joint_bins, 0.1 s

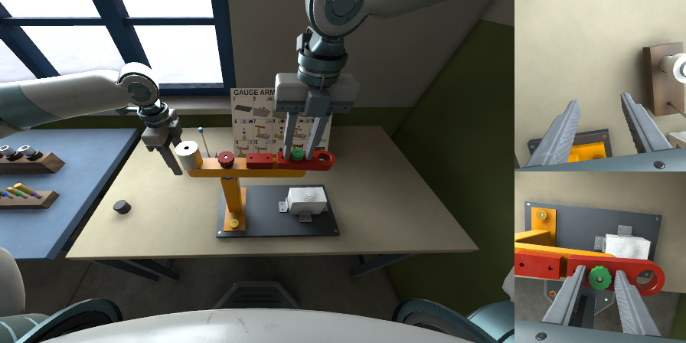R joints 134 29 -110 125 -56 73 85, 425 -95 285, 0 0 -100, -2 -100 0, 41. L joints 96 52 -91 120 95 -91 -22, 520 258 142, 0 0 -100, 100 1 0, 57. Torso joints 654. Base. Head 0 50. Camera 132 1 567, 64 0 -77, 0 -100 0

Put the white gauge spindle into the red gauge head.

128 128 128 128 128 128 128 81 128 128 128 128 128 128 128 114 128 128 128 128 128 128
